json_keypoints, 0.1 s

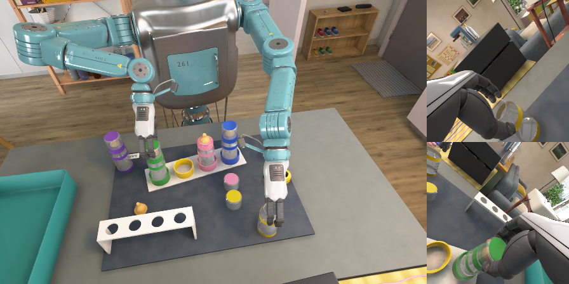R 495 -205 167, -1 -3 -100, 96 -29 0, 42, tips 16 18 124, 22 75 126, 4 76 125. L 762 64 116, 17 -4 -99, -95 25 -17, 54, tips 15 -12 124, 21 -81 126, 4 -81 125. Base. Camera 1061 -136 734, -68 14 -72, 25 97 -5
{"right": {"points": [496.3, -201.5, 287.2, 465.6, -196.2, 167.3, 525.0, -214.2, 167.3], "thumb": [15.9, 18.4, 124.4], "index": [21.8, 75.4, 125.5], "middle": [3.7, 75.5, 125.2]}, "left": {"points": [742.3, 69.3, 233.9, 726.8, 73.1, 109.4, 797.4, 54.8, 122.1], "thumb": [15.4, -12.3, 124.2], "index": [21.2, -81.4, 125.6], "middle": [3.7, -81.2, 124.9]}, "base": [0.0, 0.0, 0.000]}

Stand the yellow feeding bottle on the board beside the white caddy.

{"right": {"points": [500.0, -211.2, 283.5, 475.3, -203.9, 163.9, 520.8, -217.7, 163.1], "thumb": [19.8, 57.3, 110.5], "index": [20.4, 49.0, 118.3], "middle": [4.4, 60.6, 120.3]}, "left": {"points": [742.2, 69.7, 234.4, 726.6, 73.6, 109.8, 797.6, 55.2, 122.5], "thumb": [15.5, -12.0, 124.2], "index": [21.2, -82.0, 125.6], "middle": [3.7, -81.9, 124.8]}}
